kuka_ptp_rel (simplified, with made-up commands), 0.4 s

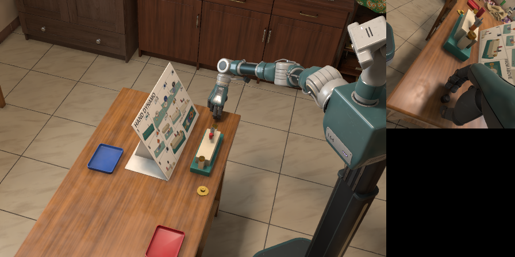R joints -25 54 34 41 100 -83 -117, 177 -635 21, -1 0 -100, 70 72 -1, 33, tips 15 23 124, 24 71 125, 7 71 125, -10 40 66, -21 39 60. Torso joints 805. Base. Camera 983 747 1481, -31 -64 -70, -92 39 6

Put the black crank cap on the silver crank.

PTP_REL {A1 0.88, A2 -0.24, A3 -0.43, A4 -1.09, A5 -0.26, A6 0.46, A7 -0.78}
GRIP(33.0)
